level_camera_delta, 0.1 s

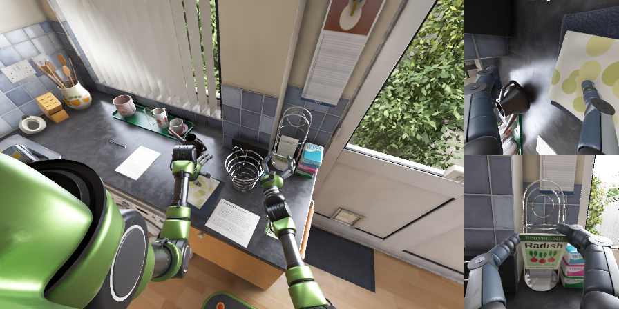R 208 646 543, 42 -28 86, 88 -11 -46, 65, tips 0 -42 145, 12 31 145, -12 49 147. L -137 777 571, 28 75 60, -31 66 -68, 126, tips 0 75 145, 12 -74 147, -12 -74 147. Camera 857, 0 76 65, 100 0 0

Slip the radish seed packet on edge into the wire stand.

R511502520500500500485t500512499i500500500m500481499 L500500501t500500500
